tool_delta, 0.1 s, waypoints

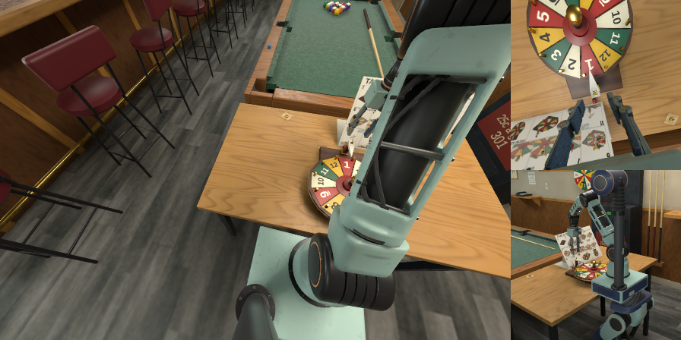R 401 482 467, 0 100 0, -98 0 20, 52. Base. Camera 660, 0 86 52, 100 0 0

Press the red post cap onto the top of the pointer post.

R500500472501501501508 B500500500
